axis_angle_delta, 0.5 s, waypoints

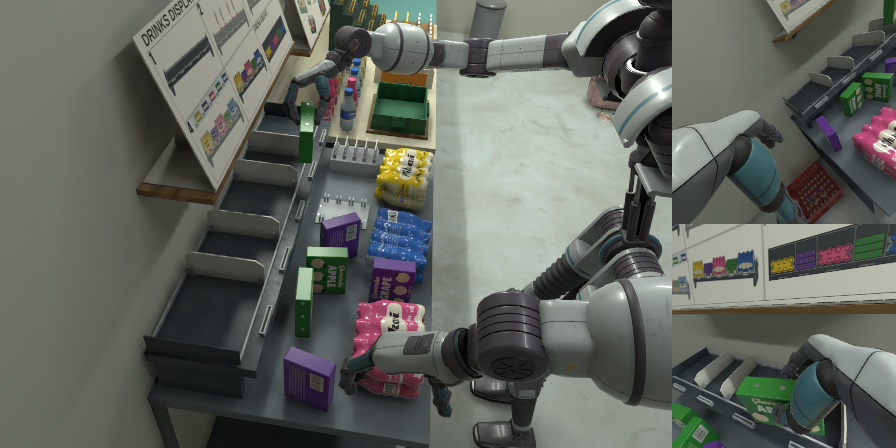R 791 -160 334, -8 64 -77, 99 14 1, 32, tips 21 31 153, 30 83 154, 5 84 154. L 494 649 361, -1 1 -100, -98 19 1, 119, tips 21 14 152, 30 -130 154, 6 -130 154. Base. Camera 562 1095 1089, 8 -74 -67, -99 -15 5

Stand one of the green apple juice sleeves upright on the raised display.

right position: 4.7 -3.6 -0.2; rotation: 0.13 0.16 -0.98 8.0; gripper: 1.7; thumb: 0.3 3.4 -1.2; index: -0.1 -2.3 -0.8; middle: 0.1 -1.3 -0.5
left position: 0.0 0.1 0.1; rotation: -0.35 -0.94 0.00 0.1
base: 0.0 0.0 0.0
